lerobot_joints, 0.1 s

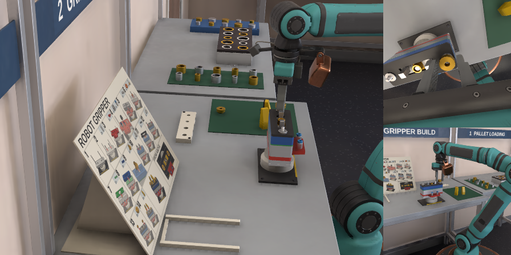R joints -8 -31 119 0 91 -156, 339 40 158, 0 0 -100, -28 -96 -1, 33. Camera 729 1506 798, -9 -90 -43, -100 9 3
{"j1.pos": -8.0, "j2.pos": -30.9, "j3.pos": 119.2, "j4.pos": 0.2, "j5.pos": 91.4, "j6.pos": -155.6, "grip.pos": 30}

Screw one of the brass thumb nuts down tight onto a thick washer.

{"j1.pos": -8.3, "j2.pos": -30.9, "j3.pos": 119.2, "j4.pos": -0.2, "j5.pos": 91.4, "j6.pos": -164.6, "grip.pos": 30}
